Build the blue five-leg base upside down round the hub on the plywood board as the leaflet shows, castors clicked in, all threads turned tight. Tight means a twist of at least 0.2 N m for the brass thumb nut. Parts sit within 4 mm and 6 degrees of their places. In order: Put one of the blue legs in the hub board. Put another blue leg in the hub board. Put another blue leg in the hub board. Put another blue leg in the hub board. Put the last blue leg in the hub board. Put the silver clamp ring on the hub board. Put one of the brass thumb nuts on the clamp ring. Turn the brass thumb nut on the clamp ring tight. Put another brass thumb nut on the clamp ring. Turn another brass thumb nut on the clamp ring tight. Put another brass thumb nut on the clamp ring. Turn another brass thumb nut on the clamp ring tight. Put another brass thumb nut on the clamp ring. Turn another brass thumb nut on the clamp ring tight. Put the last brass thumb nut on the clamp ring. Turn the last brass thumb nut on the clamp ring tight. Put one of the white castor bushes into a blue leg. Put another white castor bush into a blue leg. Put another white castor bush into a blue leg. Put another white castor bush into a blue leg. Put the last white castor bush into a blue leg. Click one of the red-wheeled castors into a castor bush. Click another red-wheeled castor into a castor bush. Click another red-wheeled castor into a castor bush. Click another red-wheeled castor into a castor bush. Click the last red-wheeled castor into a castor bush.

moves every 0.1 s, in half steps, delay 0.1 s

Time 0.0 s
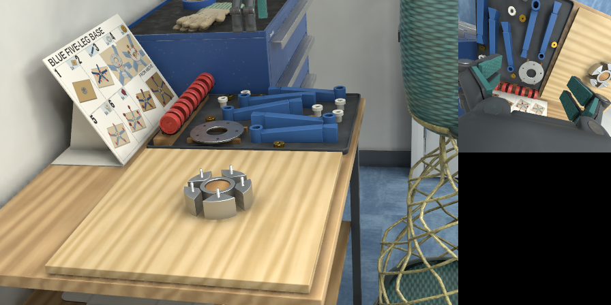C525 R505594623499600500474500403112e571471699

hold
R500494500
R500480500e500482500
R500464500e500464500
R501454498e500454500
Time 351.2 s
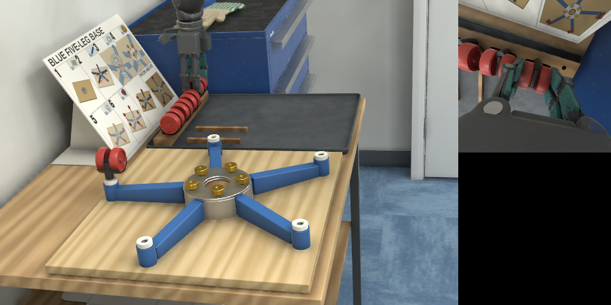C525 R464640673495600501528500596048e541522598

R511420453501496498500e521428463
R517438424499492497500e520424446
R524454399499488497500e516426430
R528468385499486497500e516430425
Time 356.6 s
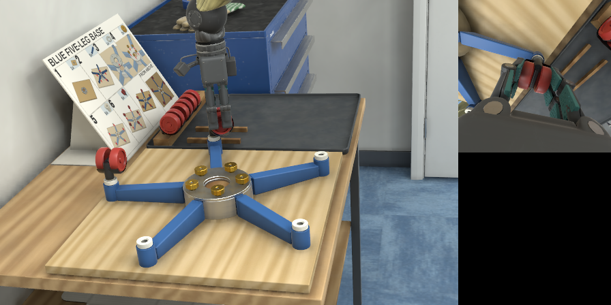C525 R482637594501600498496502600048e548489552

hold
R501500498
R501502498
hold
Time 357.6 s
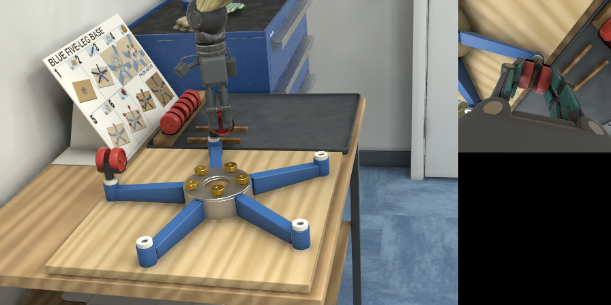C525 R482637594501600497496503600048e548489553

hold
hold
R501496498
R501476498
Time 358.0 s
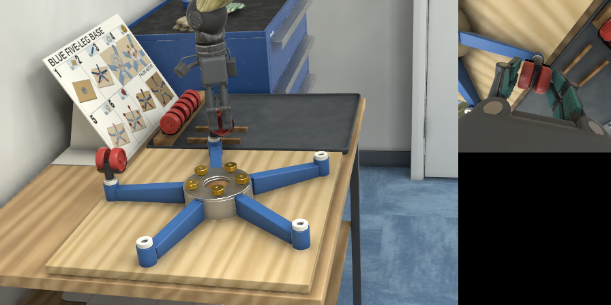C525 R482637594501600497496503600059e548489553

R500454500
R498442506
R494444517
R482456548500504500500
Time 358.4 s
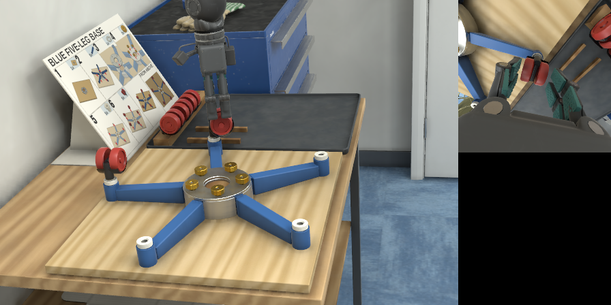C525 R482629594500600497496503600059e551485551

R468472581499508502500
R459490606501514503500
R456502619502520504500e473542568
R454510622502522504500
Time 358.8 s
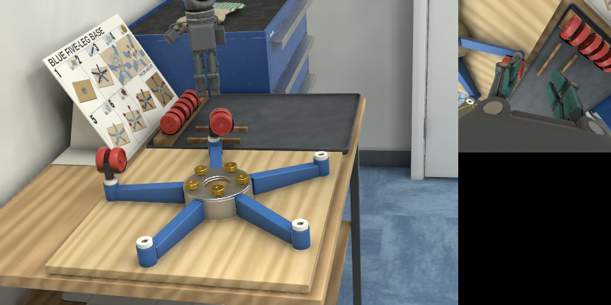C525 R476622610499600497501503600059e550487559

R455518623504520505500
R456526622504520505500
R455530616504520505500
R460532600504516505500
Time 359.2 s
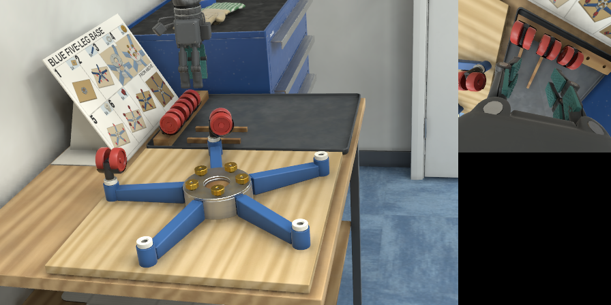C525 R466626637497600499517502599059e544500574

R468534584504512505500
R480534554
R490530527
R495516508
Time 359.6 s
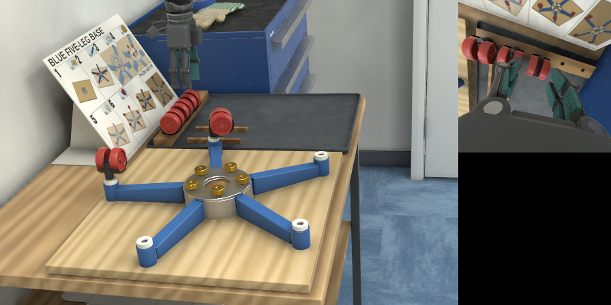C525 R459633655495600501526501597059e539514586

R497502501
hold
hold
hold
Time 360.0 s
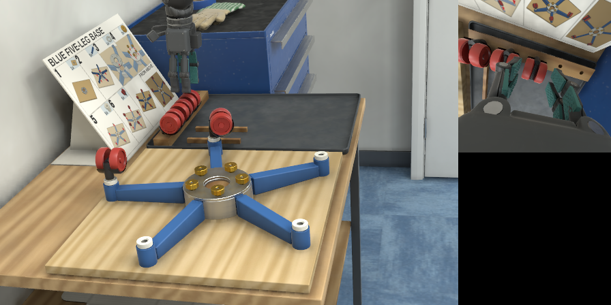C525 R459635656494600501526500597059e539516587

R504502498500504500495
R507504497500508500500
R507512497500506500500
R504522498500504500500
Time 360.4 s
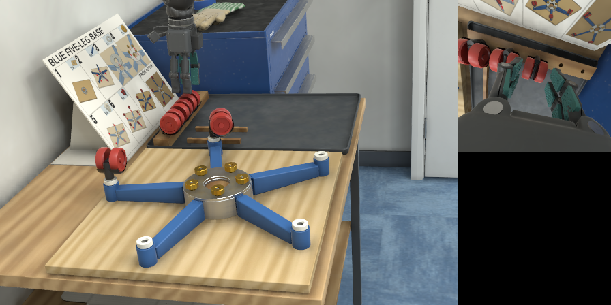C525 R460636656494600501529500596054e539516587

R500536500
R497542501
R497536501
R498524499
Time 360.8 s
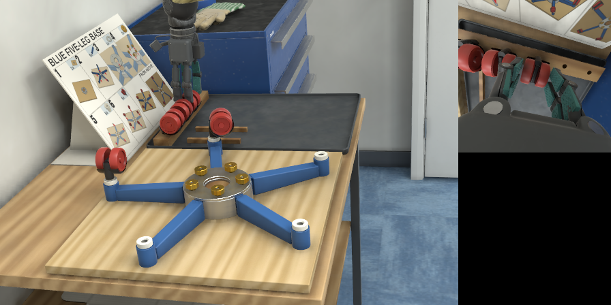C525 R460643656495600501530500595054e537520587

R499520497
hold
hold
hold
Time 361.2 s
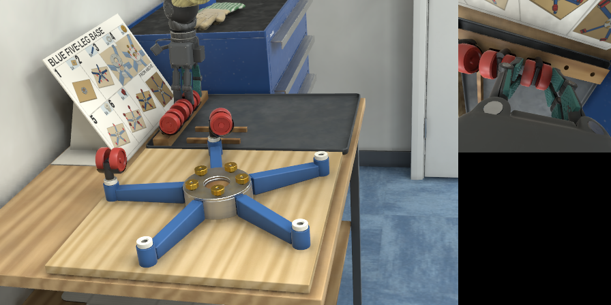C525 R460644656494600500530502595053e537521589

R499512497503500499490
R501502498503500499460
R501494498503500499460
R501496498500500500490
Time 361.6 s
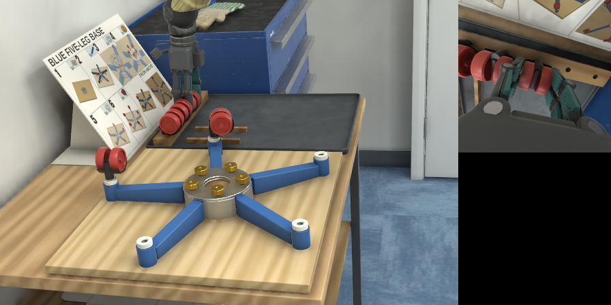C525 R459647656495600501530501595048e536522588

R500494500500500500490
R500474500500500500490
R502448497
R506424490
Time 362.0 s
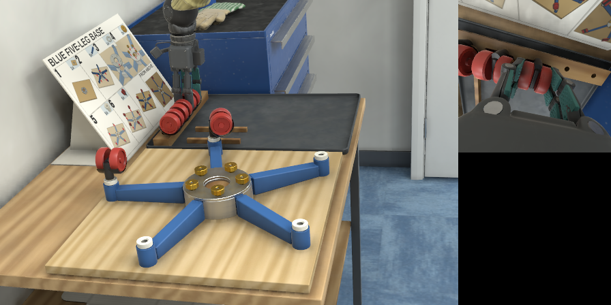C525 R459645656495600501530500595048e537521588

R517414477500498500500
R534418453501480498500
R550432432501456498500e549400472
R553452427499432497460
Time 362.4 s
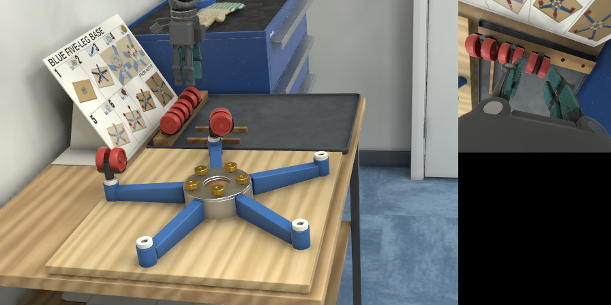C525 R463628651494600501524500597041e542506582

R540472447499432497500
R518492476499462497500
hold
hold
